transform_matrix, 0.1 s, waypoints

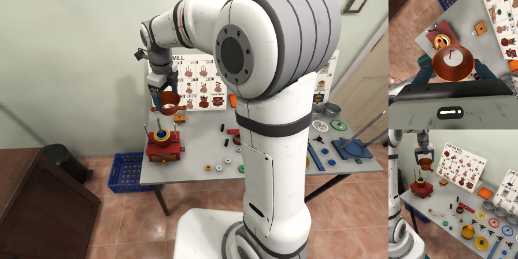R 483 296 301, 1 -1 -100, 93 -37 1, 96. Base. Camera 0 157 731, 63 5 -78, 8 -100 0
matrix: 0.371 0.929 0.006 0.483 0.929 -0.371 -0.006 0.296 -0.004 0.008 -1.000 0.301; gripper: 0.096
base: 0.000 0.000 0.000

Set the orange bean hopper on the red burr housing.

matrix: 0.378 0.926 -0.004 0.471 0.926 -0.378 -0.004 0.314 -0.005 -0.002 -1.000 0.309; gripper: 0.087
base: 0.000 0.000 -0.001
